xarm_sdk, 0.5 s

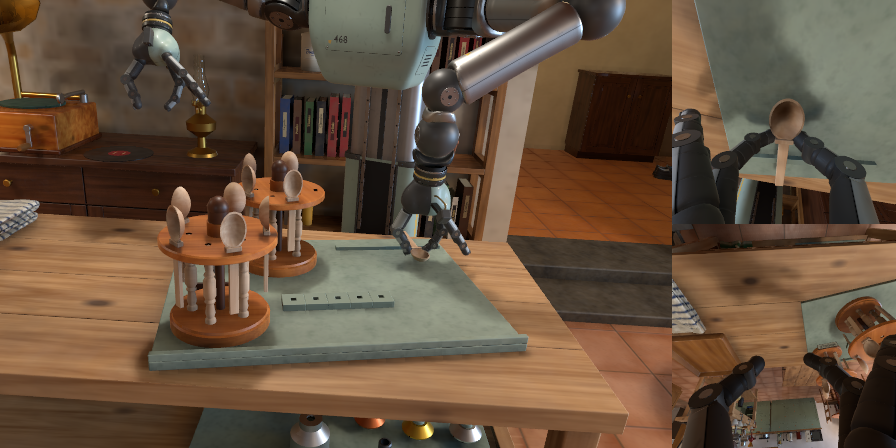R 521 -296 282, 38 20 -90, -41 91 2, 44, tips 0 -32 144, 23 103 129, 0 30 147, -23 103 129. L 413 254 46, -14 -8 -99, 55 -83 -1, 18, tips 0 19 145, 23 -93 137, 0 -16 147, -23 -92 138. Base. Camera 1376 484 451, -86 -36 -35, -41 91 6
right.set_servo_cartesian([520.6, -296.5, 281.5, 178.4, 25.5, -156.2])
right.set_gripper_position(297)
right.move_thumb(0.0, -31.5, 144.4)
right.move_index(23.0, 102.7, 129.1)
right.move_middle(0.0, 30.2, 146.6)
right.move_ring(-23.0, 102.8, 128.9)
left.set_servo_cartesian([413.2, 254.4, 45.8, -179.5, 9.2, 33.5])
left.set_gripper_position(119)
left.move_thumb(0.0, 19.2, 144.7)
left.move_index(23.0, -93.4, 136.8)
left.move_middle(0.0, -16.2, 146.7)
left.move_ring(-23.0, -91.9, 138.0)
base.move(0.0, 0.0, 0.0)

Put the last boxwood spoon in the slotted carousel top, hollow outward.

right.set_servo_cartesian([520.6, -296.6, 281.5, 178.4, 25.5, -156.2])
right.set_gripper_position(298)
right.move_thumb(0.0, -32.0, 144.3)
right.move_index(23.0, 102.8, 129.3)
right.move_middle(0.0, 30.3, 146.5)
right.move_ring(-23.0, 102.7, 129.0)
left.set_servo_cartesian([413.1, 254.5, 57.8, -179.5, 9.1, 34.0])
left.set_gripper_position(19)
left.move_thumb(0.0, 15.3, 143.7)
left.move_index(23.0, -89.1, 139.0)
left.move_middle(0.0, -10.7, 145.4)
left.move_ring(-23.0, -95.2, 135.8)
